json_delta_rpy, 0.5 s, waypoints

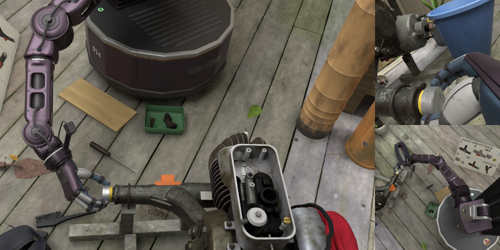R 499 -530 217, 56 67 -48, 77 -64 0, 38, tips 9 12 104, 19 61 105, 5 64 106, -8 36 47, -18 35 43. Base. Camera 927 -750 1041, -44 47 -76, 63 77 11

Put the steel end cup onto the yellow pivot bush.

{"arm": {"position": {"x": -0.7, "y": -0.6, "z": -0.1}, "rotation": {"roll": 0.0, "pitch": 0.1, "yaw": 0.0}, "grip": 0.83, "thumb": {"thumb_x": 3.5, "thumb_y": -11.8, "thumb_z": -0.3}, "index": {"index_x": 0.2, "index_y": 16.9, "index_z": 0.4}, "middle": {"middle_x": 0.0, "middle_y": 16.0, "middle_z": -1.0}, "ring": {"ring_x": 0.1, "ring_y": -1.4, "ring_z": 5.1}, "little": {"little_x": -0.1, "little_y": -1.4, "little_z": 3.5}}, "base": {"forward": 0.0, "left": 0.1, "turn_left": 0.0}}
